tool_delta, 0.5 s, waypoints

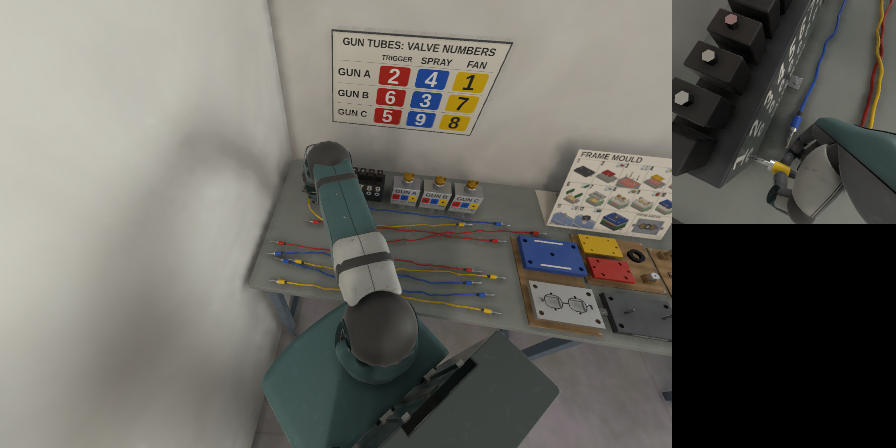R -114 911 782, -59 65 49, 66 73 -17, 3, tips 18 34 106, 19 57 108, 7 45 62. Base. Head -37 55. Camera 953, 0 82 57, 100 0 0

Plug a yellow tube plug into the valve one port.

R505500501500500500497t502509496i502491495m500500501 B500500500
